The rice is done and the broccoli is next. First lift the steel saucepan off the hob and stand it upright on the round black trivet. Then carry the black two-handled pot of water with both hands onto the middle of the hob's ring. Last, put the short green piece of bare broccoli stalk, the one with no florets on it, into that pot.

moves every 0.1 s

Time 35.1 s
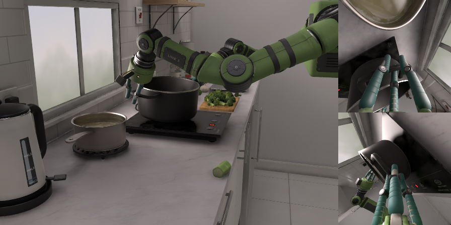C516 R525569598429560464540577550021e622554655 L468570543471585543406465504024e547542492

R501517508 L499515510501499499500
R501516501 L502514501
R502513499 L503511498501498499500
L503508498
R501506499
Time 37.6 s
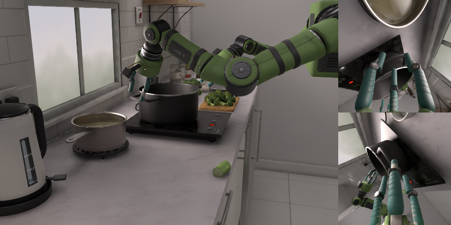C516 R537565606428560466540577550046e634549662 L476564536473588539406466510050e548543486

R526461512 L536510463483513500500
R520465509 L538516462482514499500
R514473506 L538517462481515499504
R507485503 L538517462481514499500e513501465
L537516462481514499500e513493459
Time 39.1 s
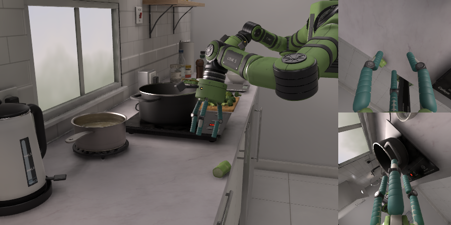C516 R544553609428560466540577550046e640539668 L523583489479595476435505576062e569535441

L535513465482513499500
L532512467484512499500
L527511473487510499500
L520508480490507499500
L511505488494504500500
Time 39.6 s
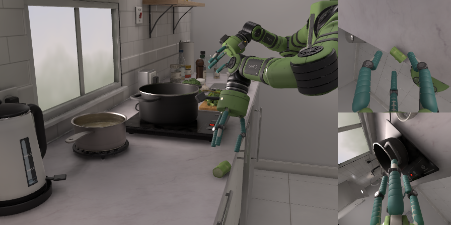C516 R544553609428560466540577550046e640539668 L536588475474588459449523583066e577531434

hold
hold
hold
L498506497
L496514494
L494522489500501500500
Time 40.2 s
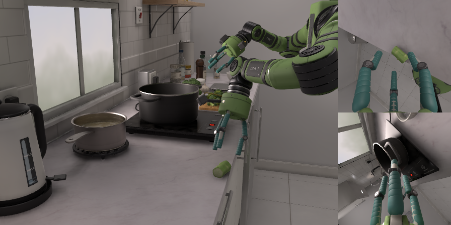C516 R544553609428560466540577550046e640539668 L537590473473586457450525583066e578530433

L492526488
L492525488
L493522490500501500492
L496515493
L498509496500501500477
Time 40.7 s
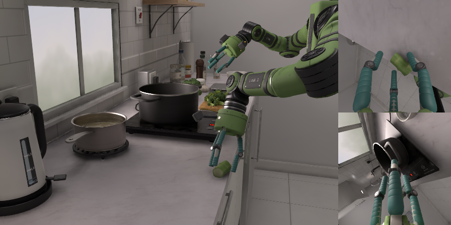C516 R544553609428560466540577550046e640539668 L534600469473586458451525583062e580531433

L499504498
L499502499500500500486
L500500499
hold
L500499500
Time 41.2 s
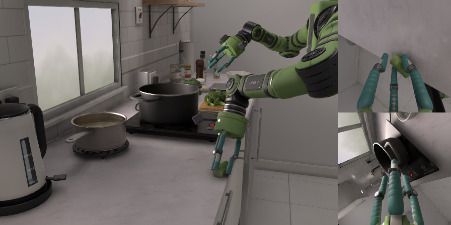C516 R544553609428560466540577550046e640539668 L534601468473586458451525583036e580531432

hold
L500499500500500500495
hold
hold
L500491500
L500482500
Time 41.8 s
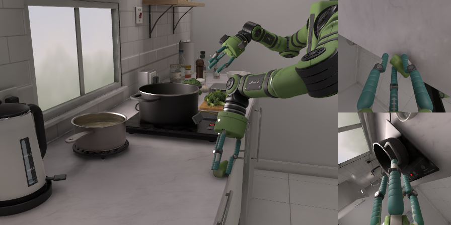C516 R544553609428560466540577550046e640539668 L534601468473586458451525583036e580531432

L499467500
L500459500
L500460501
L501468500
L500482500
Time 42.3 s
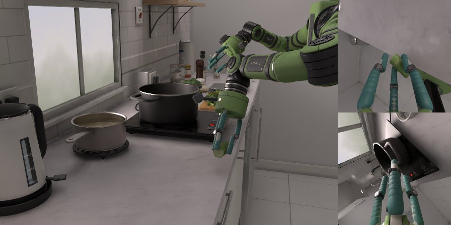C516 R544553609428560466540577550046e640539668 L534586468472586458451525584036e580525430

R500500500
L500498500
hold
hold
L497495508500503499500
L494490517501506498500
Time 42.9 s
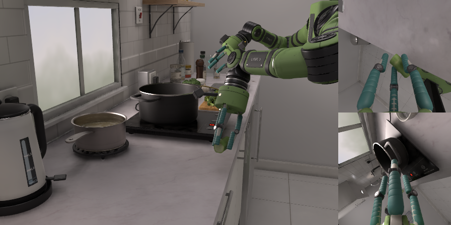C516 R544553609428560466540577550046e640539668 L534583468473586458452525584036e580524430

L489482532502511497500
L485475543502514497500
L482470553502517496500e464514530
L481467557502519495500e459505535
L480467558502520495500e457491537
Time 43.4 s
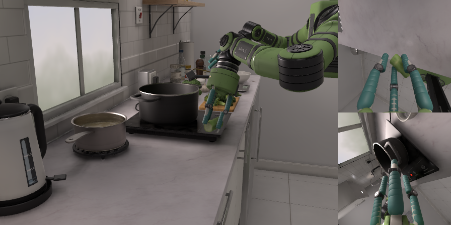C516 R544553609428560466541577550046e640539668 L528573486469589466471525593036e568530440

L480467558503520495500e459482537
L480468559503519495500e461475537
L480470560503519495500e464471540
L480473561503519496500e468466541
L479477562503519496500e472462542
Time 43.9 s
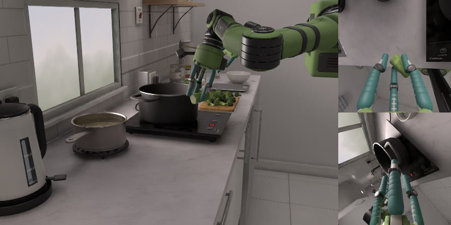C516 R544553609428560466541577550046e640539668 L519559512469593479501523597036e551520457

Re500500500 L479480563503518496500e476466544
L478484564503518496500e479477547
L479488566503517496500
L478493566503517496500
R500500500 L478496566502516497500
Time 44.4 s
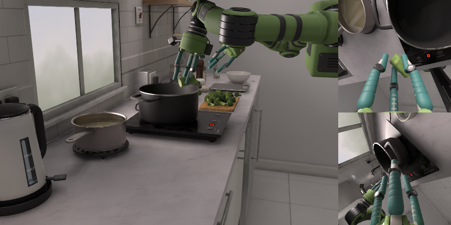C516 R544553609428560466541577550046e640539668 L510553540471595490528518594036e542510478

L478500566502516497500
L478507565502515497500
L478516562503514497500
L479531553503512498500
L482546541502510499500
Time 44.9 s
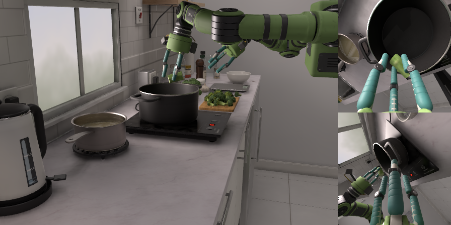C516 R544553609428560466541577550046e640539668 L500557567475597499549514586036e540511503

L486559524501506499500
L490564511
L493559502
L495551499
L496540498
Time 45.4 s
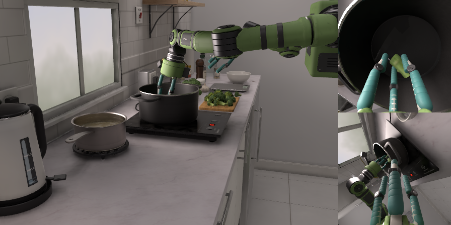C516 R544553609428560466541577550046e640539668 L495581574476597501554513583036e543522512

L497530499
L499518500
hold
hold
L500500499
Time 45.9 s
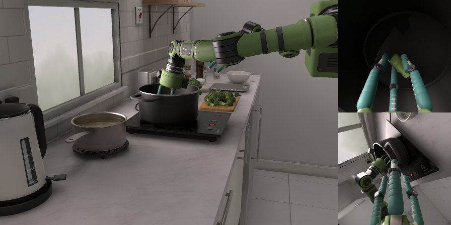C516 R544553609428560466541577550046e640539668 L495589574476597501554513584036e544527513

hold
hold
hold
L500499500500500500519
hold
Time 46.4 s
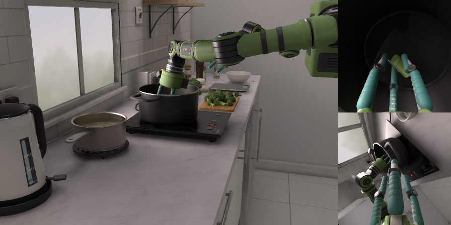C516 R544553609428560466540577550046e640539668 L495589573476597501553513584043e544527513

L500498500
L500496500
L501489500e498491497
L503479500
L505464500
